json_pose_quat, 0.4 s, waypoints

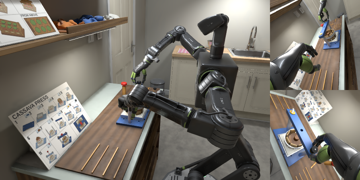R 460 -110 218, -1 0 -100, 84 54 -1, 35, tips 15 22 124, 24 72 125, 6 72 125, -10 41 63, -22 40 57. L 391 332 238, 15 -21 -97, -56 79 -26, 35, tips 15 -22 124, 24 -72 125, 6 -72 125, -10 -40 66, -21 -39 60. Base. Camera 164 1076 699, 24 -88 -40, -96 -27 0
{"right": {"position": [0.460, -0.110, 0.218], "rotation": [0.004, -0.481, -0.877, 0.002], "gripper": 0.035, "thumb": [0.015, 0.022, 0.124], "index": [0.024, 0.072, 0.125], "middle": [0.006, 0.072, 0.125], "ring": [-0.010, 0.041, 0.063], "little": [-0.022, 0.040, 0.057]}, "left": {"position": [0.391, 0.332, 0.238], "rotation": [0.038, -0.300, 0.945, -0.125], "gripper": 0.035, "thumb": [0.015, -0.022, 0.124], "index": [0.024, -0.072, 0.125], "middle": [0.006, -0.072, 0.125], "ring": [-0.010, -0.040, 0.066], "little": [-0.021, -0.039, 0.060]}, "base": [0.000, 0.000, 0.000]}

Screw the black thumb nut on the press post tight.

{"right": {"position": [0.461, -0.109, 0.219], "rotation": [0.001, -0.227, -0.974, -0.003], "ring": [-0.010, 0.041, 0.065], "little": [-0.022, 0.040, 0.058]}, "left": {"position": [0.391, 0.333, 0.238], "gripper": 0.036, "thumb": [0.015, -0.021, 0.125], "index": [0.024, -0.073, 0.126], "little": [-0.021, -0.039, 0.059]}}
